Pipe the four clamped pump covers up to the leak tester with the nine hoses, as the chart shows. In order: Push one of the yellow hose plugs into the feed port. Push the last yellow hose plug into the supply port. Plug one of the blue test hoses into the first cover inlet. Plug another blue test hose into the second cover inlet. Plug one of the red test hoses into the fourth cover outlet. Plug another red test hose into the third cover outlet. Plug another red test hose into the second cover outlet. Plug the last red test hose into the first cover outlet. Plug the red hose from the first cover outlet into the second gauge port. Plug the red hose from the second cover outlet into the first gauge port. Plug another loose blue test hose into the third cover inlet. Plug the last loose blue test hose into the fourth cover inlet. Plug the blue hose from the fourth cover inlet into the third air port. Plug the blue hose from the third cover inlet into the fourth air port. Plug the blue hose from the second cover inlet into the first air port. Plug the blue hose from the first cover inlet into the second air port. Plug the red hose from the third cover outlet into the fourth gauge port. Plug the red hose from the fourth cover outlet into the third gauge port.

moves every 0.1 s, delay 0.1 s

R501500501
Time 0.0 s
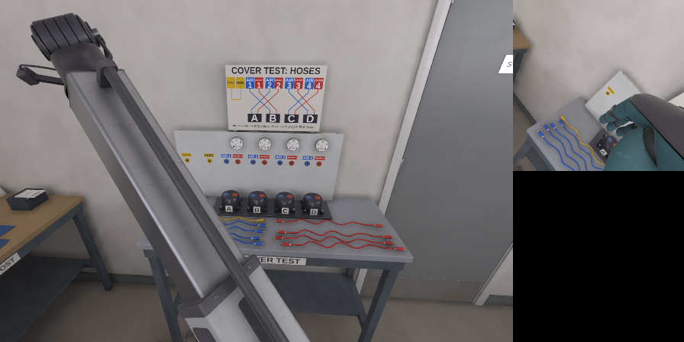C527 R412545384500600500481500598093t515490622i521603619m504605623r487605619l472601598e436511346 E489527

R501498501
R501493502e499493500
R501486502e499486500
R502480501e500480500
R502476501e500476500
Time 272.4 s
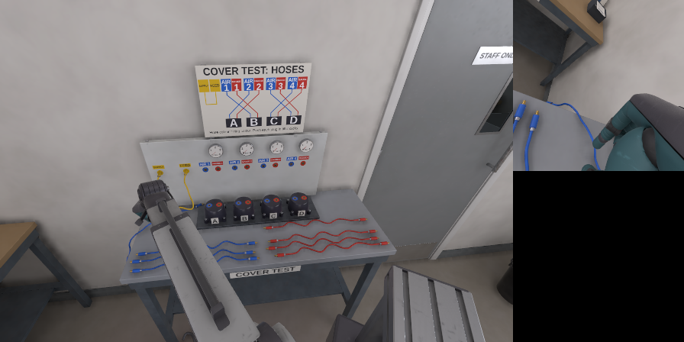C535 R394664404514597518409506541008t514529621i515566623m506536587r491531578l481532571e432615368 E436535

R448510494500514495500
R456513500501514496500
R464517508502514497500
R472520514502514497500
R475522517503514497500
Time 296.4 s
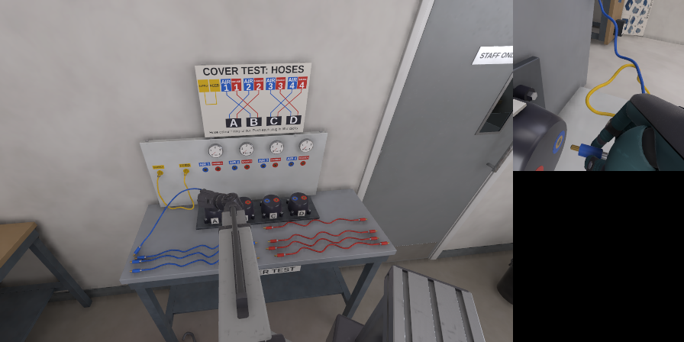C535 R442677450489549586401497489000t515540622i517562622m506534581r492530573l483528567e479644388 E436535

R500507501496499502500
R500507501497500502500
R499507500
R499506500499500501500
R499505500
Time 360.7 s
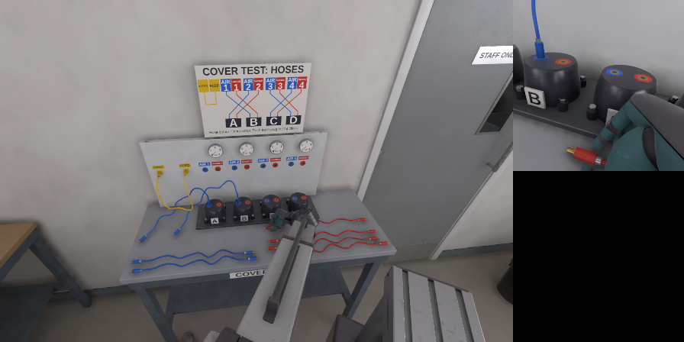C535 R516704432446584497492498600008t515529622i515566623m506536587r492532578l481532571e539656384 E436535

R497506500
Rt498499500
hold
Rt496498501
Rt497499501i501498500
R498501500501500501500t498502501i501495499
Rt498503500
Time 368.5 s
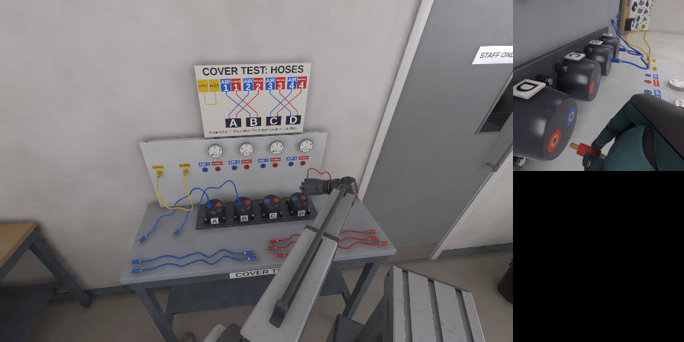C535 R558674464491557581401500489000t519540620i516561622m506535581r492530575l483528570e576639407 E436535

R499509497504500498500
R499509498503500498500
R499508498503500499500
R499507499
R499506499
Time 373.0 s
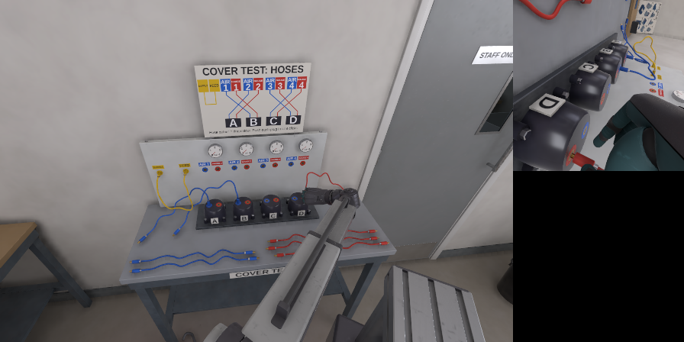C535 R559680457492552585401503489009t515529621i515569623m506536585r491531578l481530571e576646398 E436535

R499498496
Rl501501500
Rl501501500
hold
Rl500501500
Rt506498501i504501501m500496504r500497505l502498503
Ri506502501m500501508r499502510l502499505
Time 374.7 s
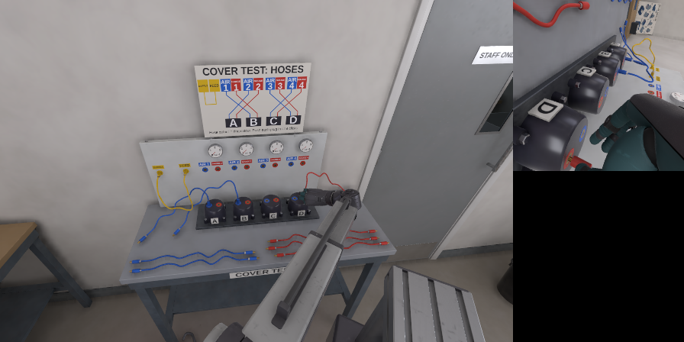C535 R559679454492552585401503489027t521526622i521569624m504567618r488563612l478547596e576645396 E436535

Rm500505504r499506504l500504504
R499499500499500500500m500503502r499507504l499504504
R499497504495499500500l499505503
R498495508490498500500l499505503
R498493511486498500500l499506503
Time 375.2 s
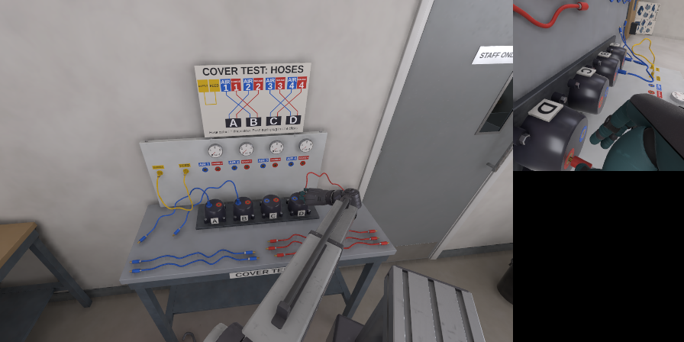C535 R559679455492554584401502488030t521526622i521569624m504574623r487573619l477554602e576644398 E436535

R498492512484498499500
R498493513483499499500l499505502
R498493513484500499500l499505502
R498494511485500498500l499505502
R497495510486500498500l499505501
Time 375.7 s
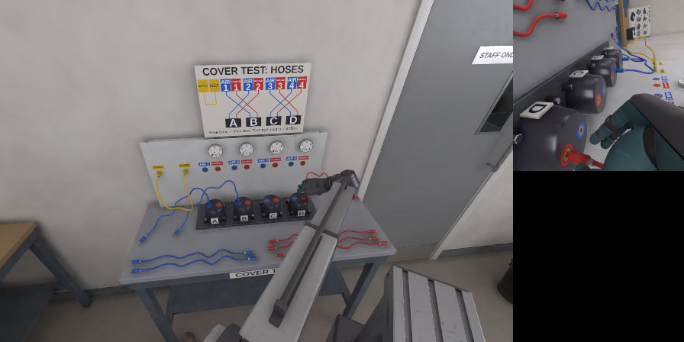C535 R559677460490575565401499486030t521526622i521569624m504574623r487574620l476562606e578634413 E436535

R497497508488501498500l499506501
R498499507490501498500l499506501
R498499507491501499500l499505501
R498499507491501499500l499506500
R498499506491501498500l499506500
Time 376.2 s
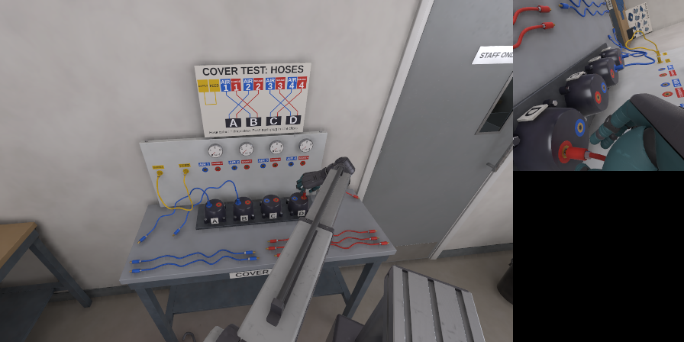C535 R558676464493588547401499487030t521526622i521569624m504574623r487574620l474571608e577629425 E436535

R498499506492501498500
hold
R498500501
hold
hold
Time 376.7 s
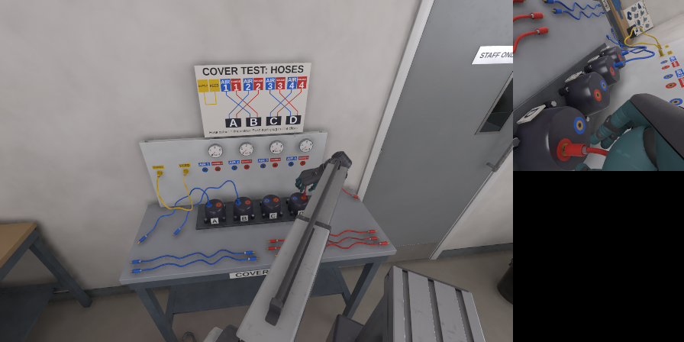C535 R558676466495592538401500488030t521526622i521569624m504574623r487574620l473576607e576627432 E436535

Rt500508500i500496499
Rt501519498i500481496
hold
hold
hold
Rt500505498
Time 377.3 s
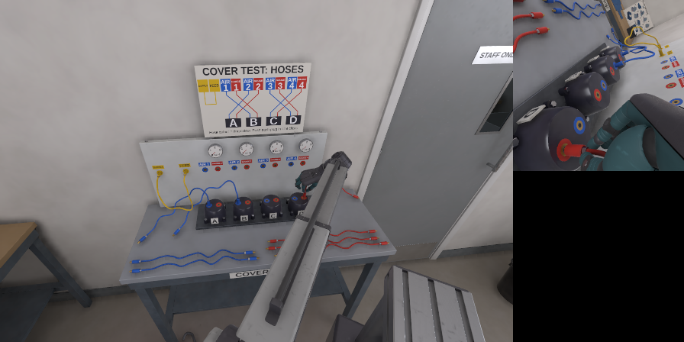C535 R558676466495592538401500488011t522540622i522558622m504574623r487574620l473576607e576627432 E436535

hold
hold
hold
Rt499487500i499510501
hold
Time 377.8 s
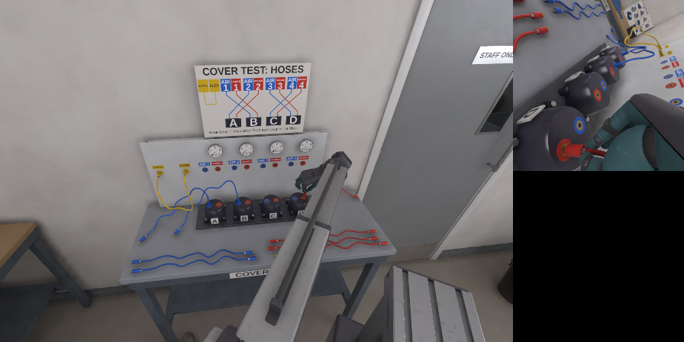C535 R558676466495592538401500488011t522539622i522558622m504574623r487574620l473576607e576627432 E436535

hold
hold
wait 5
R498499500
R498499501
hold
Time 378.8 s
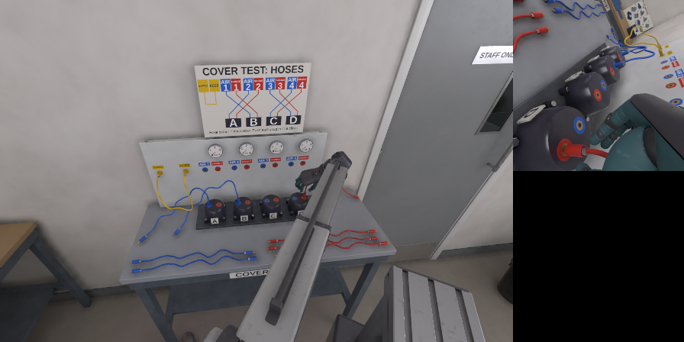C535 R558676466495592538401500488029t521527622i521568623m504574623r487574620l473576607e576627432 E436535

hold
hold
Rt500514500i500488498
Rt501518498i500486497
Ri500486497
Ri500491498
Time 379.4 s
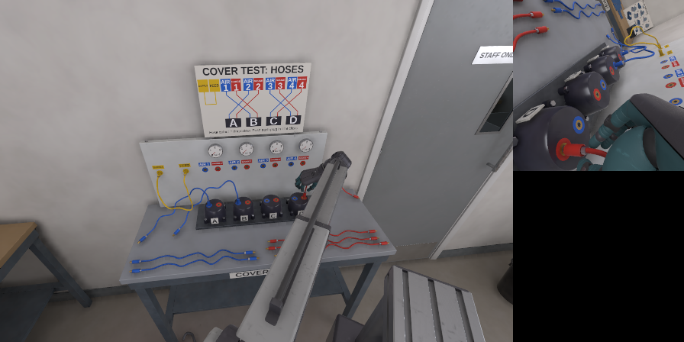C535 R558676467495592538401500488015t521536622i521559622m504574623r487574620l473576607e576627432 E436535

hold
hold
hold
hold
hold
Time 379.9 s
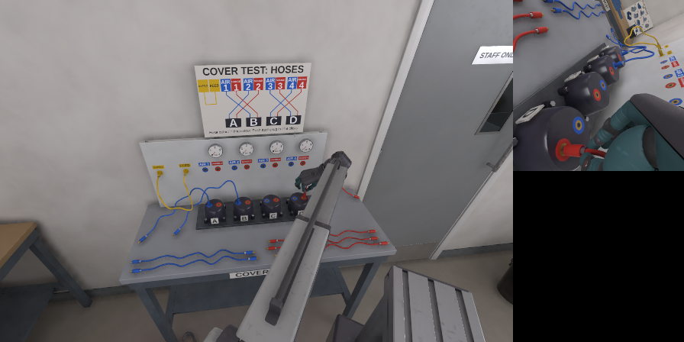C535 R558676467495592538401500488011t521539622i521557621m504574623r487574620l473576607e576627432 E436535

hold
hold
hold
R499500500
hold
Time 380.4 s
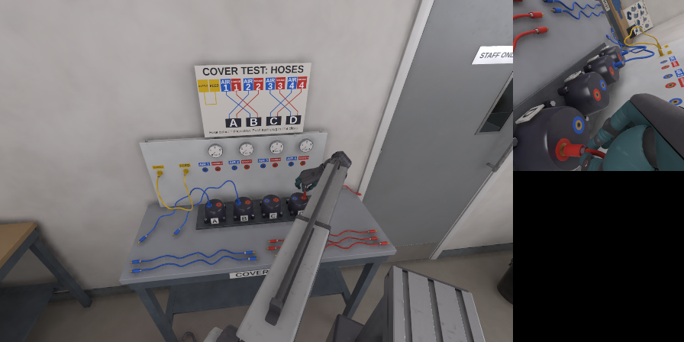C535 R558676467495592538401500488011t521539622i521557622m504574623r487574620l473576607e576627432 E436535

hold
hold
R499502500
R498505499
R497507498
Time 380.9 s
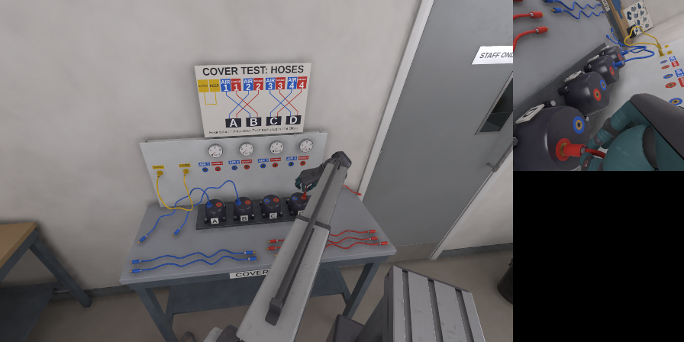C535 R558676467495592538401500488011t521539622i521556621m504574623r487574620l473576607e576628432 E436535

R497508498
R497509499t501507498i500494498
R498511501t502513496i500492497
R498512501t503518494i500492497
R498513501t504518494i499491496
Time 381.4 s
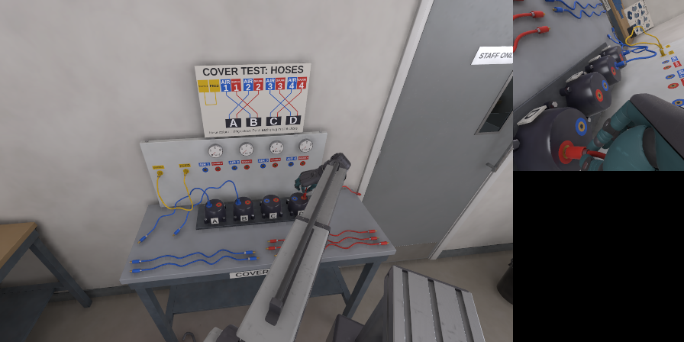C535 R557678467495592538401500488011t521538622i521553620m504574623r487574620l473576607e575629432 E436535

Rt506517494i499489495
R499513502t508516494i499487494
hold
hold
Rt506516494i497494498
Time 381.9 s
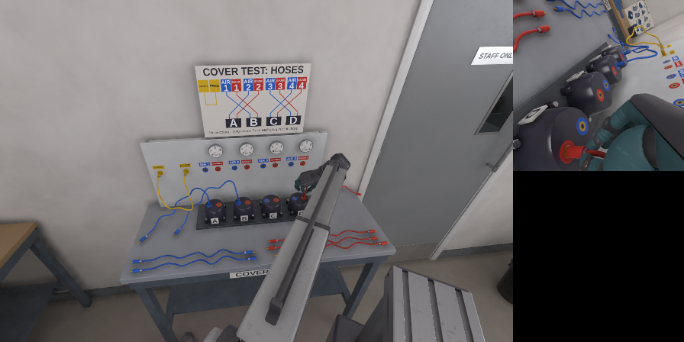C535 R557678467496592538401500488010t521539622i523553620m504574623r487574620l473576607e575629433 E436535

Rt507516494i497491497
Rt508516494i497490497
R497512502t511514494i499488495
R497509501t512513494i500483493
Rt514513494i501483492
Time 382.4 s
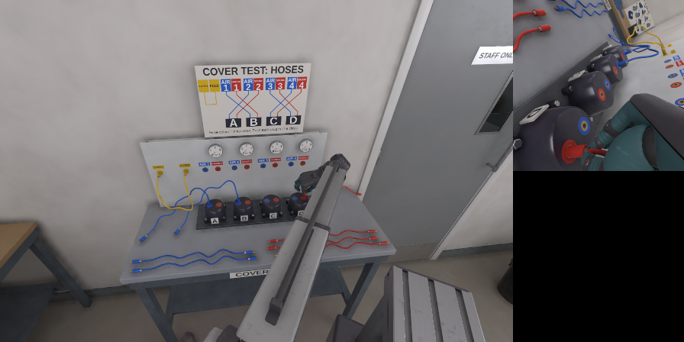C535 R557679467496592538401500488008t520541622i519554621m504574623r487574620l473576607e575630432 E436535

hold
hold
hold
hold
hold
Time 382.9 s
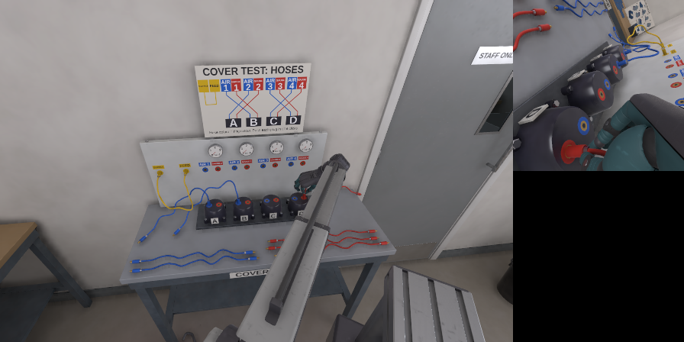C535 R557679467496592538401500488008t522540622i520552620m504574623r487574620l473576607e575630432 E436535

hold
Rt502484500i499513502
Rt504477498i499510501
Rt506480497i498510501
Rt503488498i498516503
R499502500500500500500t498496501i499520502
Rt495504503i501509502
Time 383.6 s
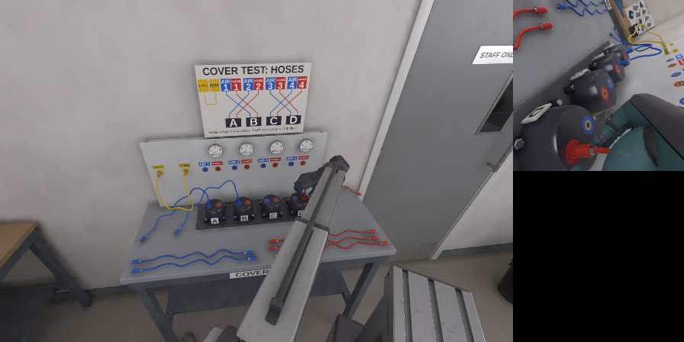C535 R557682467495592538401500488033t527520619i518563621m504574623r487574620l473576607e575632432 E436535

Rt496507502i503501501
Rt497507501i502494500
Ri502495500
Rt499502500
hold
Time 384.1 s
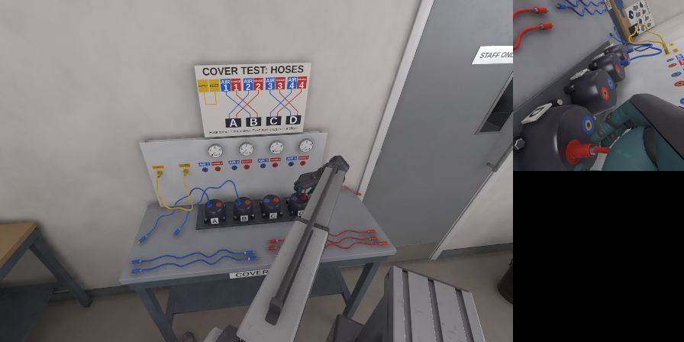C535 R557682466495592538401500488031t522525622i520569623m504574623r487574620l473576607e575632432 E436535

Ri500499500
R499498498
R499492492501500500500
R501485484503500500500
R502482474508500501500
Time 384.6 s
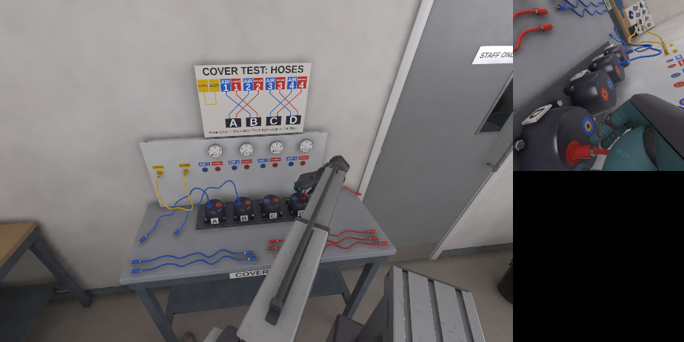C535 R557681465495592538401500488030t521526622i521568623m504574623r487574620l473576607e575631430 E436535

R503481467513499502500
R503483465515500502500
R502485469514500502500
R501491481508500501500
hold
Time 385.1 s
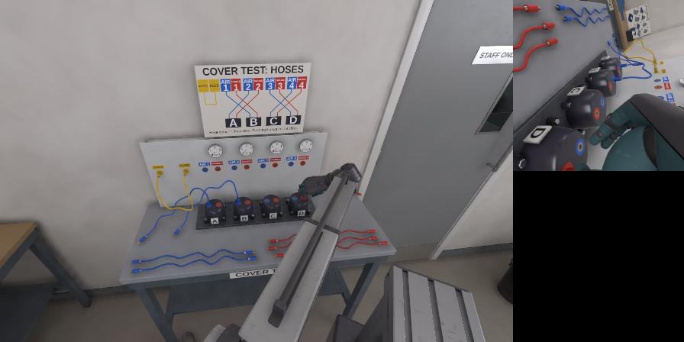C535 R559671450493582557401500488030t521526622i521567623m504574623r487574620l473576607e576627407 E436535

hold
R499500500500500500500
R499499499500501500500t494500500i496504500m500479488r501478490l502486499
R499495494498505501500t494503500i494501500m502463464r504457458l507464486
R498492489495509503500l509459463
